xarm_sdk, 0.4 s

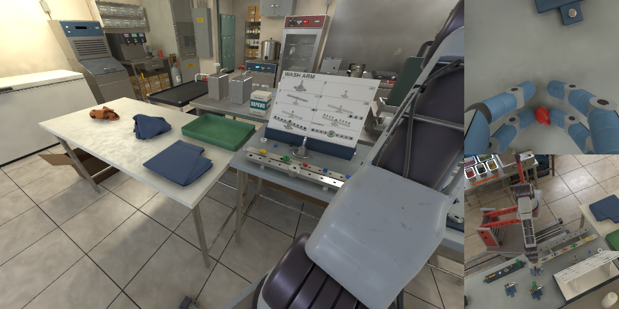R 414 -630 901, 5 -22 -97, -97 -25 1, 12, tips 18 -14 147, 18 14 146, -18 16 147, -18 -16 147. Base. Head -31 37. Camera 289 145 1388, 69 -41 -60, -52 -86 0
arm.set_servo_cartesian([414.5, -629.5, 900.8, 179.6, -12.9, -75.3])
arm.set_gripper_position(79)
arm.move_thumb(18.4, -13.9, 146.5)
arm.move_index(18.4, 13.8, 146.5)
arm.move_middle(-18.4, 15.8, 146.8)
arm.move_ring(-18.4, -15.5, 147.0)
base.move(0.0, 0.0, 0.0)
head.move(-31.0, 36.9)

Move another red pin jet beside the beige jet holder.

arm.set_servo_cartesian([414.5, -629.6, 900.6, 179.6, -12.9, -75.2])
arm.set_gripper_position(216)
arm.move_thumb(18.4, -24.8, 146.5)
arm.move_index(18.4, 24.5, 146.5)
arm.move_middle(-18.4, 20.0, 144.1)
arm.move_ring(-18.4, -19.8, 143.8)
base.move(0.1, 0.0, 0.0)
